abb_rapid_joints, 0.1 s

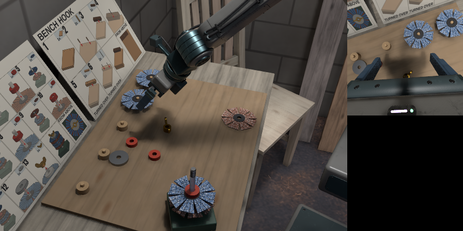R joints -23 37 11 96 -53 27 -108, 645 282 121, 55 2 -84, 4 -100 0, 110. Torso joints 529. Base. Camera 118 955 767, 43 -63 -65, -82 -57 1
MoveAbsJ [-23.1,36.5,11.0,96.0,-53.3,27.4,-108.0], vmax, fine, tool0;
g_MoveTo 110.0;
Set_torso [529.0];
Set_base [0.0,0.0,0.0];

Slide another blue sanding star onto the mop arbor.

MoveAbsJ [-20.8,41.7,10.5,87.6,-50.6,31.7,-108.5], vmax, fine, tool0;
